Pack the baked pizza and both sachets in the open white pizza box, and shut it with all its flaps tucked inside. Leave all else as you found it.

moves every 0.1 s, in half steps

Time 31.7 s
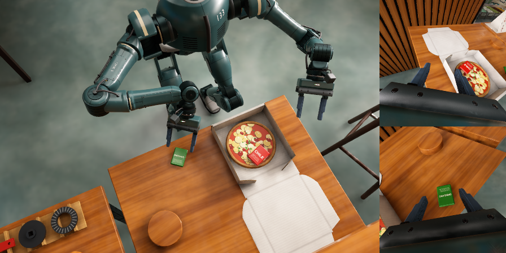C567 R481782344481570431404500526077e418735372 L593759365488556418401500515059e614781462

R492552472501502498497
R494542479
R495536488
R499522496500500500497
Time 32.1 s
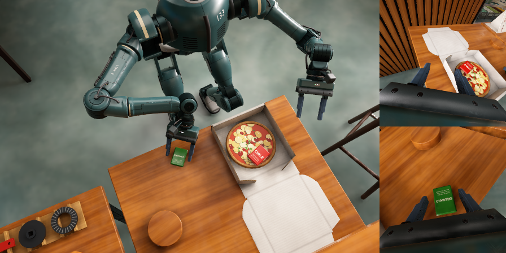C567 R479791340481570432404500527074e416740372 L593759365488556418401500515059e614781462

R501508498
R500500500500500500497
hold
R500500500500498500497
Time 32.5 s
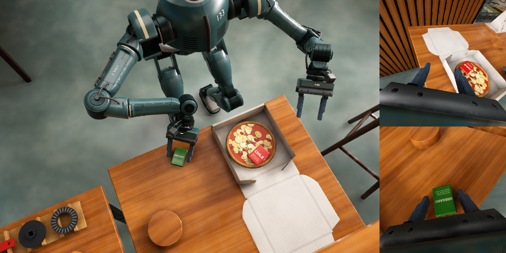C567 R479793340481570431404500527068e416740372 L593759365488556418401500515059e614781462

hold
R500500500500500500497
hold
R502500501500500500497
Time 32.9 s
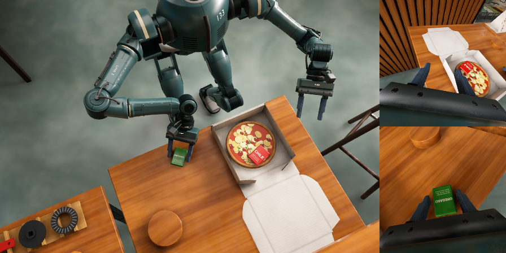C567 R479793340481570431404500527062e416740372 L593759365488556418401500515059e614781462

hold
R500500500500500500497
hold
R500500500500500500497
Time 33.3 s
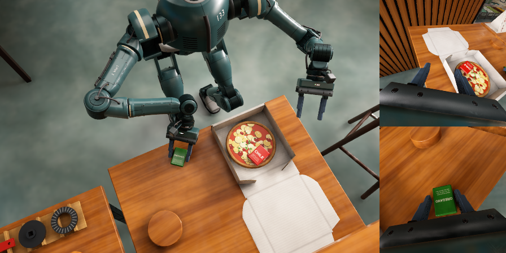C567 R479793340481570431404500527056e416740372 L593759365488556418401500515059e614781462

hold
R500500500500500500497
hold
R500500500500500500497
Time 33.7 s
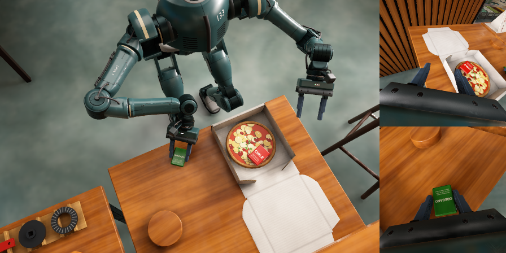C567 R479793340481570431404500527050e416740372 L593759365488556418401500515059e614781462

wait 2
R500500500500500500497
hold
R500498500
R500478500500500500497
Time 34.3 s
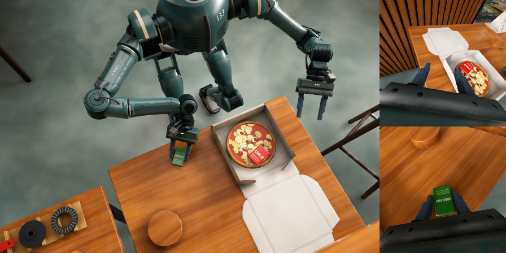C567 R479793340481570431404500527046e416740372 L593759365488556418401500515059e614781462

R500450500e499474504
R500434500e498464506
R500436500
R500458500500500500497
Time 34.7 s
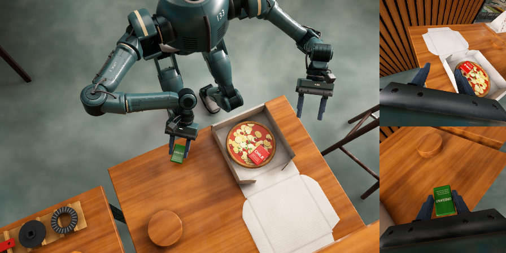C567 R479781340481570431404500527045e415734373 L593759365488556418401500515059e614781462

R498482499
hold
hold
R546490502500482500500
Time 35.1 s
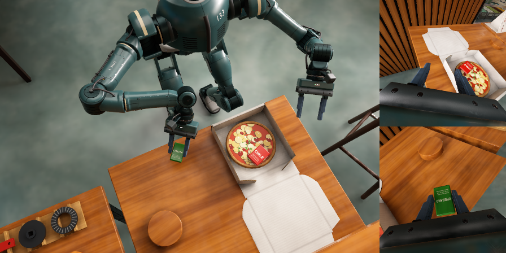C567 R479778340481570431404500527043e415733374 L593759365488556418401500515059e614781462

R591480503502462501500
R606476508504454501500
R605480512504454501500e548482488
R605484520504454499500
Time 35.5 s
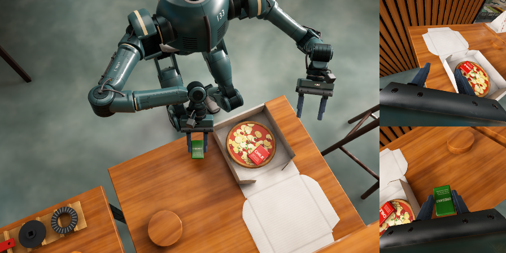C567 R500774341502572431400499496043e425731371 L593759365488556418401500515059e614781462

R605490527504454499500
R603496532504454499500
R602498536503454499500e547498492
R598504543503454499500e546498493
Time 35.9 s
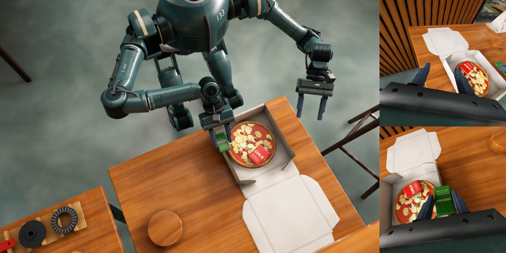C567 R523773348525574438407499462043e436730368 L593759365488556418401500515059e614781462

R591512545504456501500e546506493
R578526537504466501500e546516493
R564540524504478501500e545520495
R550550514504488501500e541526496
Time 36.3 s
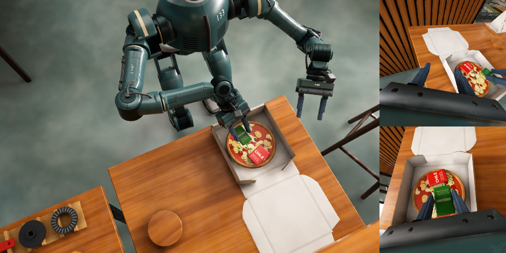C567 R540778355538576448420499440043e447732367 L593759365488556418401500515059e614781462

R538554506504496501500e539528497
R521550500504500501500e523522499
R509540497502500501520
R503522499
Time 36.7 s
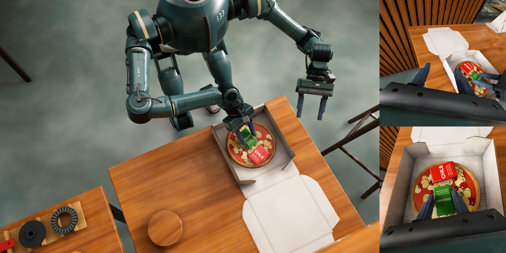C567 R546789356538578450421500438047e452737367 L593759365488556418401500515059e614781461

hold
hold
R499502497
hold
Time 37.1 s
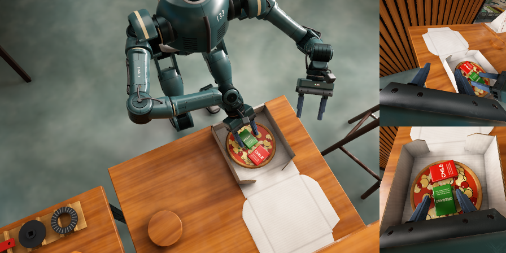C567 R546790356539578450421500438063e453738367 L593759365488556418401500515059e614781461

hold
R497470503
R494440506
R491426503500502500500
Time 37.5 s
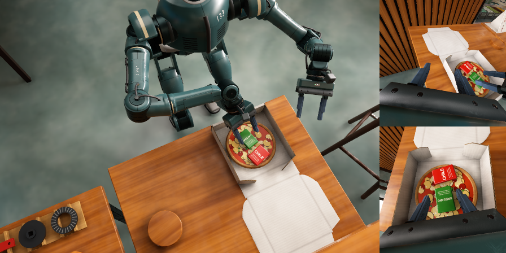C567 R545781357539578450421500439063e452735367 L593759365488556418401500515059e614781461

R491432489500504500500 L500502494503498499500
R492452458502508501500 L496510465508486500500
R493478429504512501497 L491518436516474503500
R491490409504514501500e498498499 L485524422522468503500
